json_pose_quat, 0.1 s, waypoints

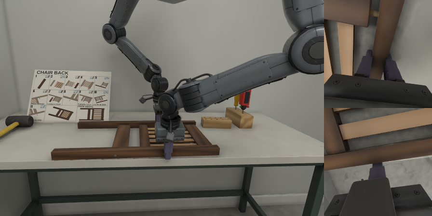R -12 -11 18, 9 16 -98, 89 -46 1, 0. L 148 281 17, 2 3 -100, 47 88 3, 30. Base. Camera -400 -497 349, 57 78 -25, 81 -58 4
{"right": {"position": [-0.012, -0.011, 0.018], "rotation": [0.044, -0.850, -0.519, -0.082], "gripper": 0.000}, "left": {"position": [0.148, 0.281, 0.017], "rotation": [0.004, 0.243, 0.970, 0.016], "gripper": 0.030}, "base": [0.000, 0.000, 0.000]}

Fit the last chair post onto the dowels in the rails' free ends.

{"right": {"position": [0.004, 0.014, 0.023], "rotation": [0.067, -0.853, -0.505, -0.114]}, "left": {"position": [0.136, 0.258, 0.016], "rotation": [0.002, 0.247, 0.969, 0.002], "gripper": 0.000}}
